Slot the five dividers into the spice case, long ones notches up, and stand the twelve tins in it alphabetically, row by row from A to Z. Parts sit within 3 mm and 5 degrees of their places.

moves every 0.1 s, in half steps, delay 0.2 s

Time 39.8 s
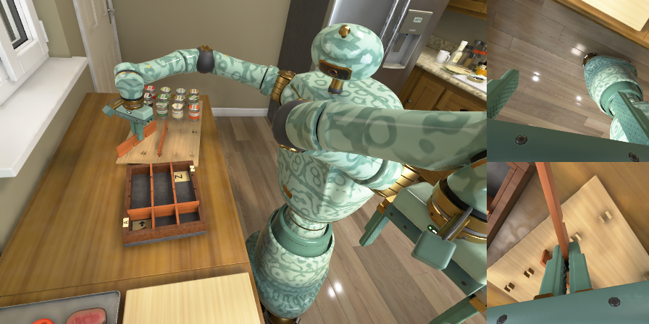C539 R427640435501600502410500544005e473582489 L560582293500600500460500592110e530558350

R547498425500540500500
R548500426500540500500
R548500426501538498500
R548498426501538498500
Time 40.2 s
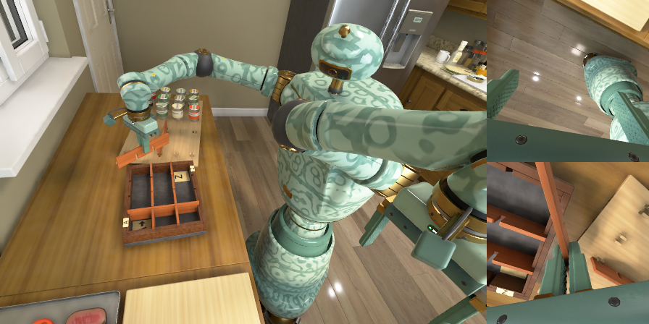C539 R437640419501600502426499567005e472583481 L560582293500600500460500592110e530558350

R548498426501538498500
R548498426500538500500
R548500426501538498500
R547500429501538498500
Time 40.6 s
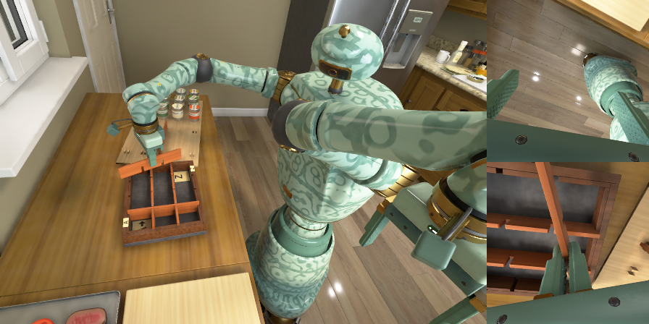C539 R447640404503600503447499585005e472584469 L560582293500600500460500592110e530558350

R544500433500536500500
R532506450500526500500
R521512469498516499500
R508510488
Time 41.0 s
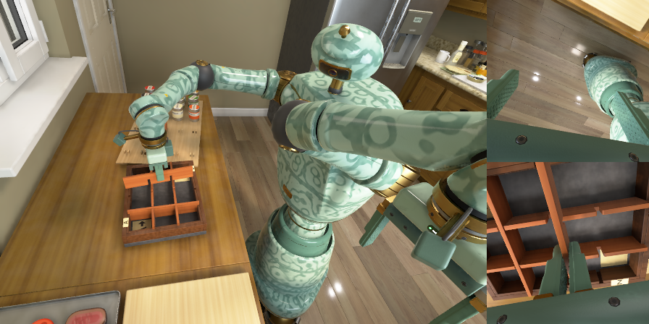C539 R456640390505600503469499595005e474585458 L560582293500600500460500592110e530558350

R503502497
R502498501500500500500
R502498501
hold
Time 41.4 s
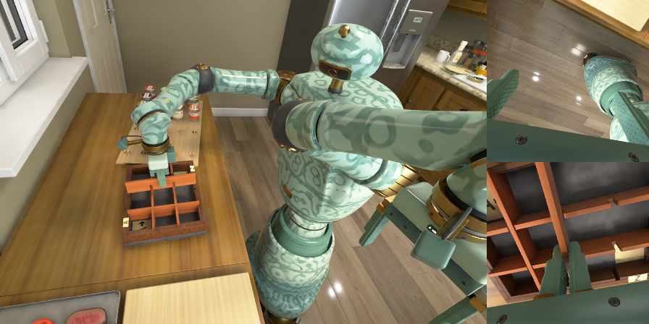C539 R457642388505600502472500596005e474586457 L560582293500600500460500592110e530558350

R500506500
R502514501
R502520501
R501520503
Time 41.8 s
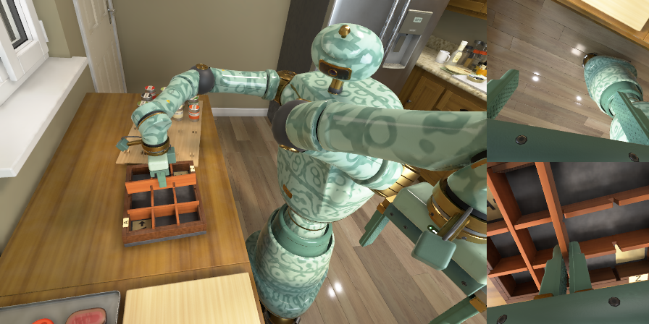C539 R457643388505600502472500596005e474587457 L560582293500600500460500592110e530558350

R499514502
R498508499
R498506499498500506500
R502510501497500509500
